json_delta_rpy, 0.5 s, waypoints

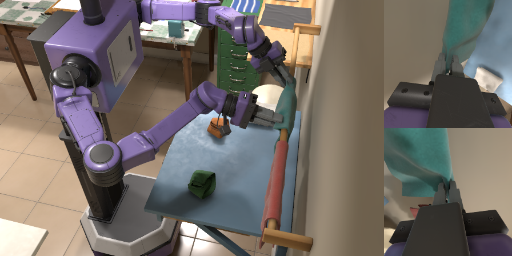R 661 -178 1155, 97 0 -22, 22 0 97, 11. L 670 4 1166, 65 0 -76, -76 0 -65, 14. Base. Camera 648 -963 1865, -21 69 -70, 97 26 -3

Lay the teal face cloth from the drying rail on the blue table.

{"right": {"position": {"x": -3.1, "y": -0.3, "z": 0.3}, "rotation": {"roll": 0.0, "pitch": -0.1, "yaw": 0.0}, "grip": 0.08}, "left": {"position": {"x": -2.2, "y": -0.2, "z": 3.0}, "rotation": {"roll": 0.0, "pitch": 0.2, "yaw": 0.0}, "grip": 0.09}, "base": {"forward": 0.1, "left": 0.0, "turn_left": 0.0}}
